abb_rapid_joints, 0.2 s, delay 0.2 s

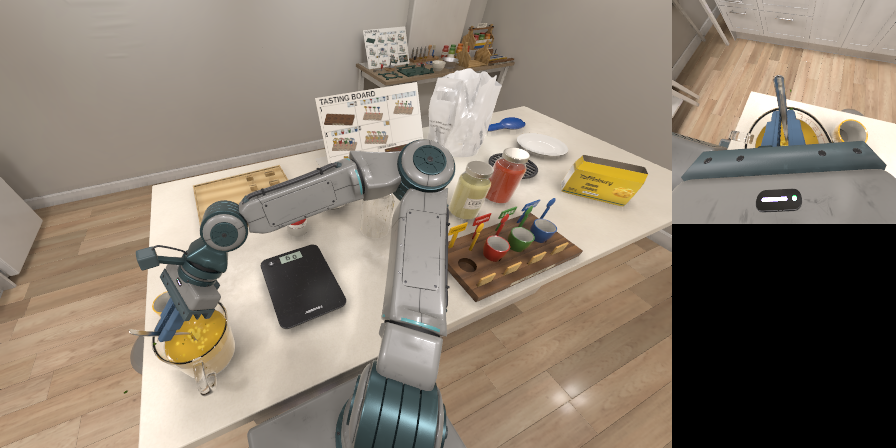R joints 42 65 101 130 -43 40 -31, 336 297 153, -21 68 -71, 95 31 2, 9. Torso joints 535. Base. Head -24 44. Camera -1 117 641, 66 -29 -69, -41 -91 0
MoveAbsJ [42.2,64.7,101.0,129.9,-43.1,40.2,-30.9], vmax, fine, tool0;
g_MoveTo 9.2;
Set_torso [535.4];
Set_base [0.0,0.0,0.0];
Set_head [-24.0,44.0];

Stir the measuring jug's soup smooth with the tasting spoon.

MoveAbsJ [41.0,66.5,99.7,129.1,-43.4,38.5,-31.9], vmax, fine, tool0;
g_MoveTo 0.0;
